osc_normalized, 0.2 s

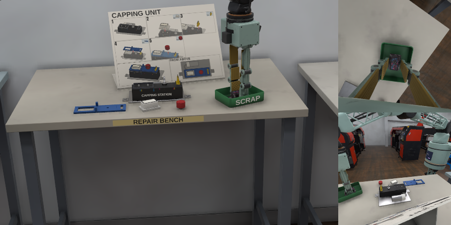R 1034 447 44, 0 0 -100, 39 -92 0, 46. Camera 725 -1383 702, 3 93 -37, 100 -5 -4

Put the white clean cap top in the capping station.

[-0.087, -0.009, 0.112, 0.000, 0.000, 0.000, 0.51]
